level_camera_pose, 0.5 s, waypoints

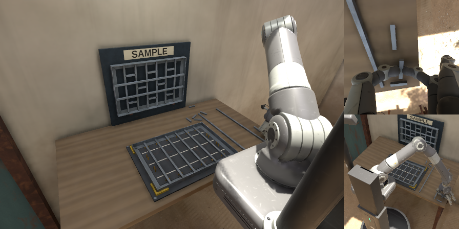R 597 663 871, 5 100 2, 95 -5 31, 3, tips 0 -15 157, 30 107 171, 0 11 160, -30 101 174. Base. Camera 680, 2 53 85, 100 -3 0
R649666468505600502595495531003t500500500i500500500m500500500r500500500 B500500500

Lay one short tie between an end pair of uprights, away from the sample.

R624657456508599494599491493000t500513492m500479485r500497502
